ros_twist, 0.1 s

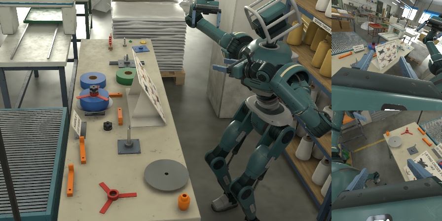R 302 -181 531, 38 64 -67, 87 -49 4, 110. L 424 156 483, 36 -92 -19, -93 -37 3, 72. Base. Camera 1289 1304 1139, -40 -74 -54, -90 44 6

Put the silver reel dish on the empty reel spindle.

right_twist: {linear: {x: 0.000, y: 0.000, z: 0.000}, angular: {x: 0.00, y: 0.00, z: 0.00}}
right_gripper: {position: 0.110}
left_twist: {linear: {x: 0.208, y: -0.066, z: -0.075}, angular: {x: -1.26, y: 0.63, z: 0.34}}
left_gripper: {position: 0.072}
cmd_vel: {linear: {x: 0.000, y: 0.000}, angular: {z: 0.00}}
